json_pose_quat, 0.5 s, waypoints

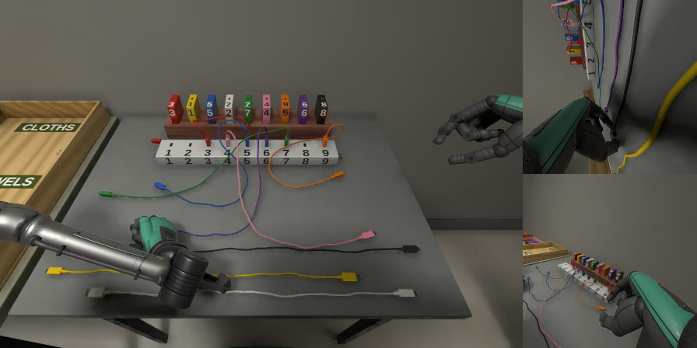R 422 -308 235, 3 58 -81, 91 33 27, 13, tips 15 27 124, 15 66 125, 6 44 74, -10 41 66, -21 39 59. L 348 254 11, 0 77 -63, -100 -1 -1, 12, tips 14 -28 124, 15 -65 126, 7 -44 74, -10 -41 66, -21 -40 59. Base. Head 0 44. Camera 123 0 519, 65 0 -76, 0 -100 0
{"right": {"position": [0.422, -0.308, 0.235], "rotation": [0.152, -0.516, -0.801, -0.264], "gripper": 0.013, "thumb": [0.015, 0.027, 0.124], "index": [0.015, 0.066, 0.125], "middle": [0.006, 0.044, 0.074], "ring": [-0.010, 0.041, 0.066], "little": [-0.021, 0.039, 0.059]}, "left": {"position": [0.348, 0.254, 0.011], "rotation": [0.305, -0.644, 0.634, 0.301], "gripper": 0.012, "thumb": [0.014, -0.028, 0.124], "index": [0.015, -0.065, 0.126], "middle": [0.007, -0.044, 0.074], "ring": [-0.010, -0.041, 0.066], "little": [-0.021, -0.040, 0.059]}, "base": [0.000, 0.000, 0.000], "head": [0.002, 0.767]}

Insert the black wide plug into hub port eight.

{"right": {"rotation": [0.152, -0.517, -0.800, -0.264], "index": [0.015, 0.067, 0.125], "ring": [-0.010, 0.041, 0.065], "little": [-0.021, 0.039, 0.060]}, "left": {"position": [0.348, 0.255, 0.008], "rotation": [0.302, -0.643, 0.636, 0.302], "gripper": 0.000, "thumb": [0.015, -0.036, 0.124], "index": [0.016, -0.055, 0.125]}}
